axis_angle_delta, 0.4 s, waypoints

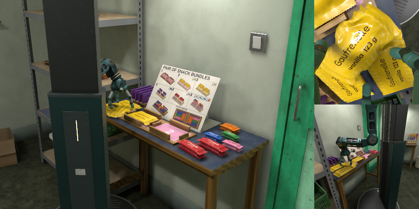R 308 -123 55, 4 1 -100, 23 97 2, 111, tips 0 -82 153, 48 27 153, -47 27 153. Base. Camera -1532 -385 730, 94 2 -34, 2 -100 1

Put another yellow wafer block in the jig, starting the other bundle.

position: 0.0 0.0 -0.4; rotation: 0.84 -0.53 0.05 0.1; gripper: 11.6; thumb: 0.0 -0.6 -0.2; index: 0.0 0.0 0.0; middle: 0.0 0.0 0.0
base: 0.0 0.0 0.0
